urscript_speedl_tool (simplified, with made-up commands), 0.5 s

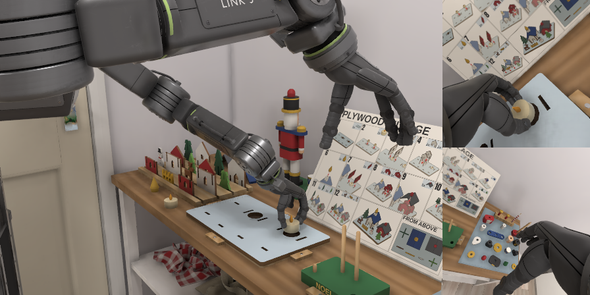R 176 163 602, 0 100 0, 98 0 21, 81, tips 13 -10 103, 18 89 104, 3 90 105, -11 90 102, -24 88 86. L 149 476 1039, -1 100 1, -85 0 -53, 31, tips 13 -16 104, 20 -59 105, 5 -60 105, -8 -36 47, -18 -36 43. Base. Camera 1280, -1 27 96, 100 4 0

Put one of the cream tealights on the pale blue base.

right: speedl(in_tool([0.000, 0.000, 0.000, 0.00, 0.00, 0.00]), a=5)
right: rq_move(0)
right: set_thumb([0.000, 0.000, 0.000])
right: set_index([0.000, 0.000, 0.000])
right: set_middle([0.000, 0.000, 0.000])
right: set_ring([0.000, 0.000, 0.000])
right: set_little([0.000, 0.000, 0.000])
left: speedl(in_tool([0.006, 0.001, 0.029, 0.01, 0.01, 0.00]), a=5)
left: rq_move(205)
left: set_thumb([0.000, 0.000, 0.000])
left: set_index([0.000, 0.000, 0.000])
left: set_middle([0.000, 0.000, 0.000])
left: set_ring([0.000, 0.000, 0.000])
left: set_little([0.000, 0.000, 0.000])
set_base([0.000, 0.000, 0.000])
